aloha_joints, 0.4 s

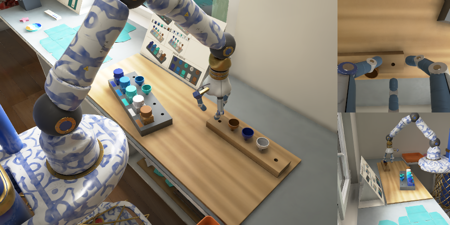R joints 7 35 -10 101 9 45 -79, 519 -118 125, 0 1 -100, 53 85 1, 51, tips 0 -33 146, 29 17 147, -30 17 147. Torso joints 505. Base. Camera -60 -558 798, 47 55 -69, 75 -66 -2
[0.125, 0.611, -0.171, 1.763, 0.149, 0.782, -1.384, 0.36, 0.000, -0.033, 0.146, 0.029, 0.017, 0.147, -0.030, 0.017, 0.147, 0.505, 0.000, 0.000, 0.000]

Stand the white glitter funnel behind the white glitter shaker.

[0.338, 0.730, -0.135, 1.519, 0.120, 0.892, -1.642, 0.36, 0.000, -0.033, 0.146, 0.029, 0.016, 0.147, -0.030, 0.017, 0.147, 0.505, 0.000, 0.000, 0.000]
